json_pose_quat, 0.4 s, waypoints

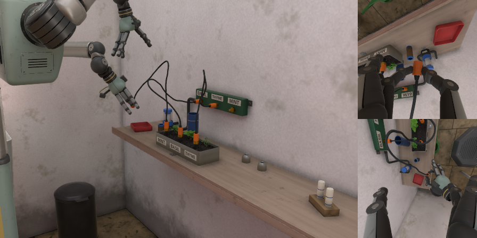R 527 128 1254, 29 1 -96, -95 -10 -29, 126, tips 0 -76 145, 23 103 129, 0 74 147, -23 103 129. L 528 183 1002, 62 -11 -78, 40 90 19, 12, tips 0 16 144, 23 -78 145, 0 -14 146, -23 -84 143. Base. Camera -209 -1298 1349, 54 80 -25, 83 -56 1
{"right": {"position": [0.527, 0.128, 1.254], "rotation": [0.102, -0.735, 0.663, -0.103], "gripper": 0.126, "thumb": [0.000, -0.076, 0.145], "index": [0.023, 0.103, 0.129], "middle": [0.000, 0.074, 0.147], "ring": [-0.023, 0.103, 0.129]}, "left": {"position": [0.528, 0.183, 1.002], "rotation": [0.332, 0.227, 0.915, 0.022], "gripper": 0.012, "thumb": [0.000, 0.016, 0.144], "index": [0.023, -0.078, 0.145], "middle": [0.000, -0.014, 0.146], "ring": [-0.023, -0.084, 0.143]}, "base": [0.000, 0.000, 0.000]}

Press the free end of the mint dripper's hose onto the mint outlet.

{"right": {"position": [0.539, 0.004, 1.257], "rotation": [0.118, -0.731, 0.661, -0.122], "ring": [-0.023, 0.102, 0.129]}, "left": {"position": [0.589, 0.171, 1.103], "rotation": [0.352, 0.419, 0.834, 0.063], "gripper": 0.000, "thumb": [0.000, -0.010, 0.130], "middle": [0.000, 0.026, 0.120], "ring": [-0.023, -0.089, 0.139]}}
